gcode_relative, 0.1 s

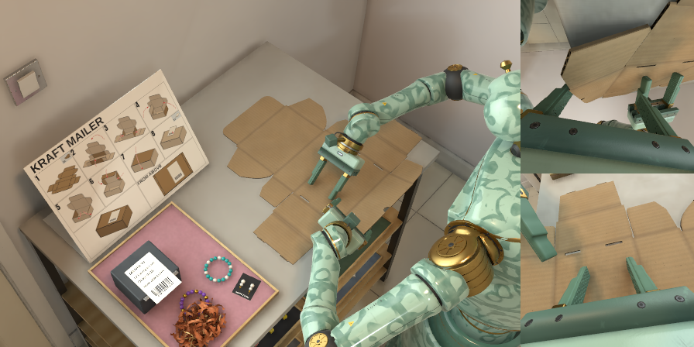R 506 59 18, 9 71 -70, 99 -12 0, 60. L 388 107 38, 12 -80 -59, 93 -12 34, 101. Base. Camera 52 969 1463, 34 -48 -81, -81 -59 0

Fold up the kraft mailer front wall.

T2 G91 G1 X2.6 Y-0.3 Z7.7 A-1.5 B-0.4 C-0.5 S90.5
